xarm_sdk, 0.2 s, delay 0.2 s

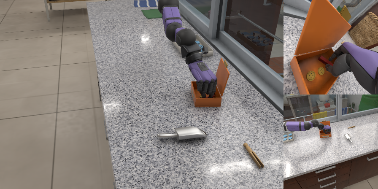R 489 21 945, 15 -2 -99, 93 34 13, 0, tips 16 35 121, 16 64 122, 7 32 70, -7 29 65, -17 31 57. Base. Camera 1412 -404 1564, -84 16 -52, 20 98 -2
arm.set_servo_cartesian([489.0, 21.3, 945.0, 172.5, 4.1, 109.6])
arm.set_gripper_position(0)
arm.move_thumb(16.0, 35.5, 121.3)
arm.move_index(16.0, 64.0, 122.0)
arm.move_middle(6.7, 32.3, 69.7)
arm.move_ring(-7.4, 28.6, 64.7)
arm.move_little(-16.6, 31.0, 56.7)
base.move(0.0, 0.0, 0.0)

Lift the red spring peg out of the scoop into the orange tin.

arm.set_servo_cartesian([489.1, 21.3, 945.1, 172.5, 4.1, 109.6])
arm.set_gripper_position(87)
arm.move_thumb(14.8, 26.4, 121.6)
arm.move_index(14.9, 68.5, 123.0)
arm.move_middle(6.8, 34.5, 80.4)
arm.move_ring(-8.5, 30.5, 74.2)
arm.move_little(-17.8, 31.8, 68.0)
base.move(-0.2, 0.0, 0.0)
